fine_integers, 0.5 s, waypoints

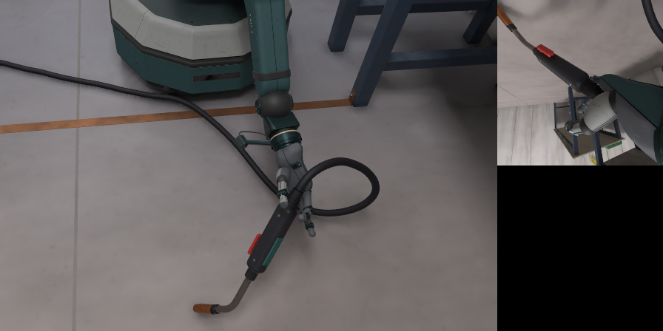R 851 33 317, 92 -34 20, 37 59 -72, 67, tips 15 16 125, 25 135 106, 4 60 129. Base. Camera 1254 -224 1102, -54 20 -81, 22 97 10
85093,3344,31685,-3337,14061,-9772,6676,1510,1597,12460,2520,13529,10616,408,6017,12922,0,0,0

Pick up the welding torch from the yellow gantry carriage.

84133,1712,32479,-2491,13740,-9713,6499,1472,1556,12459,2529,13488,10560,407,5760,12599,0,-1,2
